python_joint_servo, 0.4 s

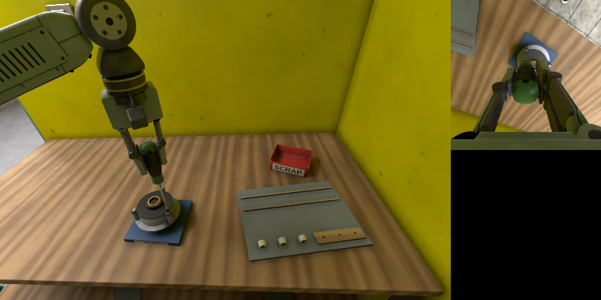R joints -74 117 66 102 58 105 97, 632 108 246, 0 0 -100, -70 71 0, 31. Torso joints 607. Base. Camera 359 -165 511, 75 30 -58, 33 -94 -6
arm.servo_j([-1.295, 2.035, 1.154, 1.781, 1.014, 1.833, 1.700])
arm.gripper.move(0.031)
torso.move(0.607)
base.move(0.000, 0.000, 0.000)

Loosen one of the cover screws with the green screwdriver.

arm.servo_j([-1.304, 2.033, 1.157, 1.787, 1.016, 1.831, 0.765])
arm.gripper.move(0.022)
